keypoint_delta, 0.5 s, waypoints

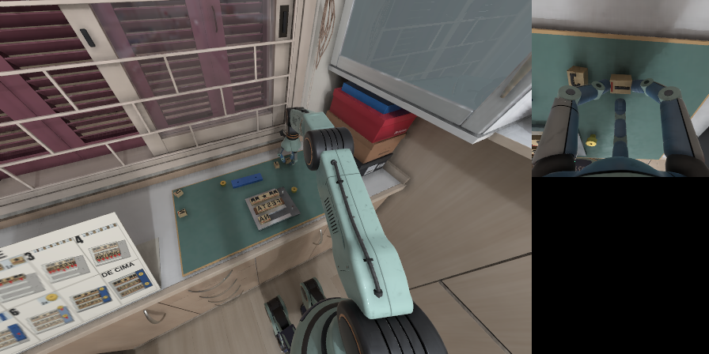R 121 642 679, 0 100 0, 100 0 -4, 29, tips 0 -24 147, 20 13 147, -18 10 146. Base. Camera 685, 0 75 66, 100 0 0

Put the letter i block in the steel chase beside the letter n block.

R477453399517499494482498524t500504499i497496498m501500500
